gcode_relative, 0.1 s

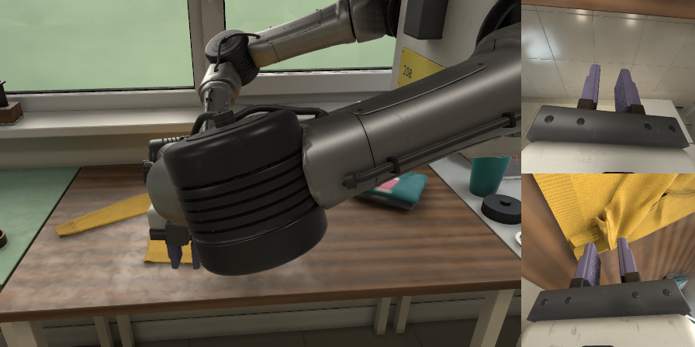R 428 -114 74, -4 -41 -91, -7 -91 42, 26. L 477 71 143, 0 0 -100, -99 11 0, 24. Base. Camera 398 636 584, -7 -89 -46, -100 8 -1

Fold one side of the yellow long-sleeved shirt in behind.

T1 G91 G1 X0.3 Y-1.9 Z3.3 A1.0 B0.6 C2.8 S26.3
